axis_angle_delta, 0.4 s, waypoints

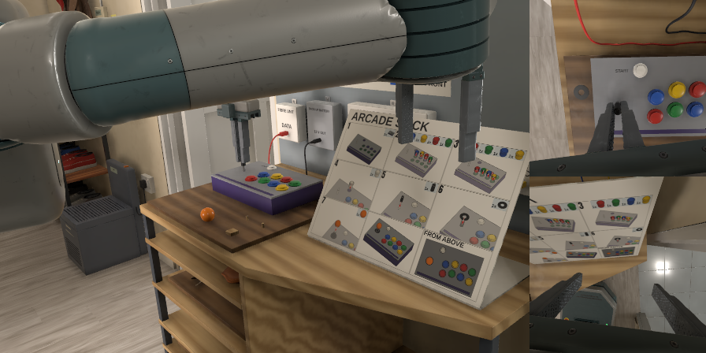R 677 -203 272, 0 0 -100, 0 -100 0, 128. L 613 495 102, 0 0 -100, 34 -94 0, 12. Base. Camera 125 -826 496, 37 88 -31, 91 -41 -8

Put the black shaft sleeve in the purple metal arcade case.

right position: 0.0 0.0 0.0
left position: 0.0 0.0 -1.8; rotation: -0.21 -0.92 0.32 0.1; gripper: 0.0
base: 0.0 0.0 0.0
